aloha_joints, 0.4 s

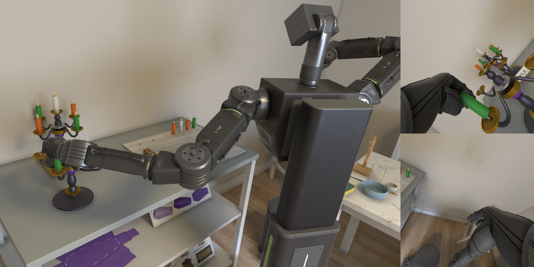R joints -9 128 16 118 99 -46 46, 482 -300 1184, 0 0 -100, 100 0 0, 81, tips 13 -10 103, 18 89 104, 3 90 105, -11 90 102, -24 88 86. L joints 112 144 -98 78 126 -34 -70, 102 790 1041, 40 43 -81, -75 -36 -56, 0, tips -3 -49 95, 22 -43 105, 5 -38 101, -8 -36 46, -19 -36 42. Torso joints 768. Base. Camera -803 594 1543, 87 -25 -42, -24 -97 9
[1.956, 2.516, -1.717, 1.354, 2.207, -0.600, -1.223, 0.00, -0.003, -0.049, 0.095, 0.022, -0.043, 0.105, 0.005, -0.038, 0.101, -0.008, -0.036, 0.046, -0.019, -0.036, 0.042, -0.166, 2.236, 0.271, 2.066, 1.725, -0.811, 0.798, 1.00, 0.013, -0.010, 0.103, 0.018, 0.089, 0.104, 0.003, 0.090, 0.105, -0.011, 0.090, 0.102, -0.024, 0.088, 0.086, 0.768, 0.000, 0.000, 0.000]

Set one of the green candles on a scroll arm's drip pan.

[1.960, 2.512, -1.711, 1.339, 2.210, -0.611, -1.231, 0.00, 0.016, -0.067, 0.085, 0.014, -0.023, 0.095, 0.003, -0.028, 0.094, -0.008, -0.036, 0.046, -0.018, -0.036, 0.042, -0.166, 2.236, 0.270, 2.066, 1.725, -0.811, 0.798, 1.00, 0.013, -0.010, 0.103, 0.018, 0.089, 0.104, 0.003, 0.090, 0.105, -0.011, 0.090, 0.102, -0.024, 0.088, 0.086, 0.768, 0.000, 0.000, 0.000]
